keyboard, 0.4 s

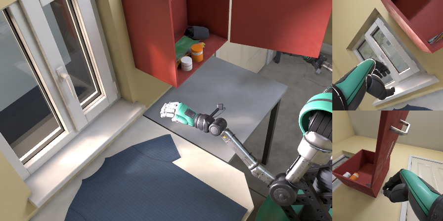R 472 1138 1414, -99 9 12, -9 -100 2, 0, tips 14 43 124, 21 52 126, 4 51 125, -12 51 122, -28 53 109. L -84 1070 963, -68 64 37, 56 77 -30, 40, tips 15 -20 124, 21 -74 125, 4 -74 125, -12 -74 121, -27 -77 109. Base. Camera 2169, -7 73 68, 100 9 0

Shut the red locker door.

R> a16 r51 s14 i1 q4 j5
